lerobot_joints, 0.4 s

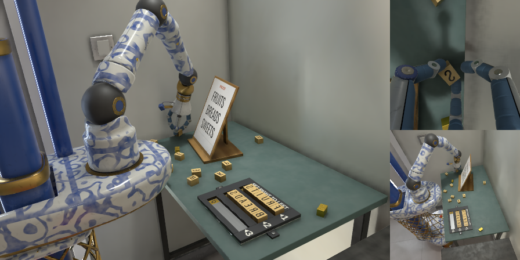R joints -35 45 3 100 31 37 -49, 400 361 45, -17 30 -94, 51 84 17, 29, tips 0 -24 147, 16 10 144, -20 14 146. Torso joints 530. Base. Camera -68 -804 523, 40 84 -36, 89 -46 -8
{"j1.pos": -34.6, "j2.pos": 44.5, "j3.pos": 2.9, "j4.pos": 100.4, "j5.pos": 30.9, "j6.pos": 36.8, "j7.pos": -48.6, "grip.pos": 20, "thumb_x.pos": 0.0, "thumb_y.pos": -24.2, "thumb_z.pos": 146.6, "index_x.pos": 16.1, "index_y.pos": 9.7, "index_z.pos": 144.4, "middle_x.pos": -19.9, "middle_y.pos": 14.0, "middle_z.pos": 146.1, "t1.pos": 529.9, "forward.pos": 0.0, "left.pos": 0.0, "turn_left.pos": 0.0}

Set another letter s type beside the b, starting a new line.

{"j1.pos": -31.9, "j2.pos": 35.4, "j3.pos": 3.1, "j4.pos": 110.0, "j5.pos": 31.3, "j6.pos": 37.1, "j7.pos": -49.3, "grip.pos": 10, "thumb_x.pos": 0.0, "thumb_y.pos": -20.5, "thumb_z.pos": 144.6, "index_x.pos": 15.7, "index_y.pos": 9.6, "index_z.pos": 144.3, "middle_x.pos": -16.2, "middle_y.pos": 8.5, "middle_z.pos": 144.3, "t1.pos": 529.9, "forward.pos": 0.0, "left.pos": 0.0, "turn_left.pos": 0.0}
